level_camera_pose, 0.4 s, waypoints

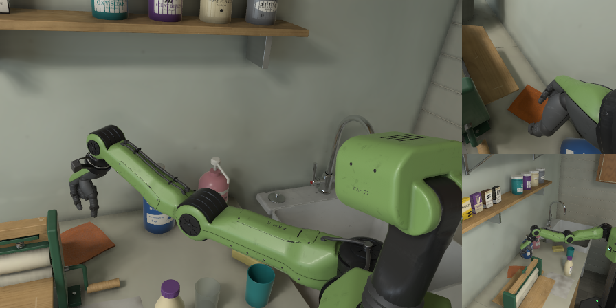R -320 620 820, 11 98 -17, -77 19 61, 31, tips 15 15 124, 15 79 125, 6 43 74, -10 40 66. Camera 800, 4 46 89, 100 -10 0
R420655455511598483423519561031t500500500i500500500m500500500r500500500

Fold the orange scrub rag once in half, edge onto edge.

R417688462494600493426500567032m501500500
